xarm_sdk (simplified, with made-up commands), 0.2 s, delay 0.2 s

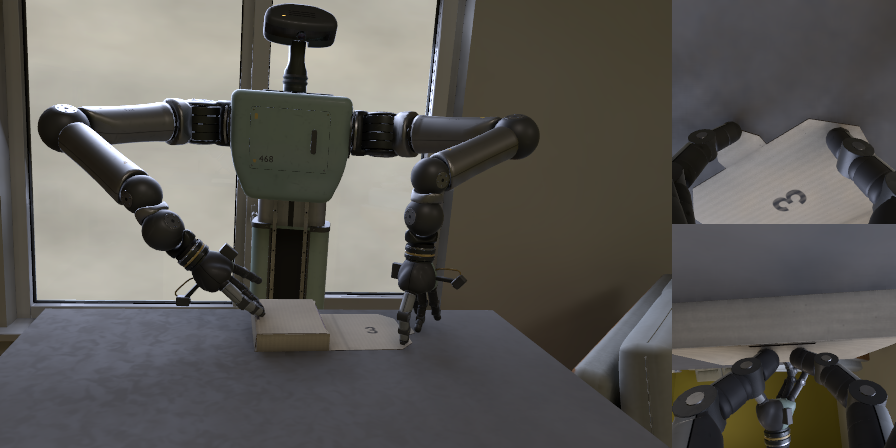R 479 -19 876, -14 75 -64, -98 -19 -1, 7, tips 0 -13 145, 23 102 129, 0 12 147, -23 103 129. L 462 294 844, 4 -1 -100, 88 -47 4, 63, tips 0 41 145, 23 -100 132, 0 -40 146, -23 -102 129. Base. Camera 1494 110 1255, -98 1 -19, 0 100 7
right.set_servo_cartesian([478.6, -18.8, 876.4, -178.7, 50.0, -78.1])
right.set_gripper_position(48)
right.move_thumb(0.0, -12.8, 145.1)
right.move_index(23.0, 102.3, 129.5)
right.move_middle(0.0, 12.0, 146.8)
right.move_ring(-23.0, 102.6, 128.9)
left.set_servo_cartesian([461.9, 294.1, 843.8, 177.6, -0.6, 62.1])
left.set_gripper_position(426)
left.move_thumb(0.0, 41.3, 145.0)
left.move_index(23.0, -99.7, 131.8)
left.move_middle(0.0, -39.6, 146.1)
left.move_ring(-23.0, -102.5, 129.2)
base.move(0.0, 0.0, 0.0)

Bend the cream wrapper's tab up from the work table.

right.set_servo_cartesian([478.8, -18.4, 871.7, -179.5, 49.8, -78.6])
right.set_gripper_position(97)
right.move_thumb(0.0, -19.3, 147.8)
right.move_index(23.0, 102.8, 129.4)
right.move_middle(0.0, 12.4, 147.0)
right.move_ring(-23.0, 102.9, 128.7)
left.set_servo_cartesian([460.3, 290.5, 841.2, 178.1, -0.3, 66.2])
left.set_gripper_position(430)
left.move_thumb(0.0, 41.7, 145.0)
left.move_index(23.0, -103.0, 128.6)
left.move_middle(0.0, -40.5, 147.0)
left.move_ring(-23.0, -102.9, 129.6)
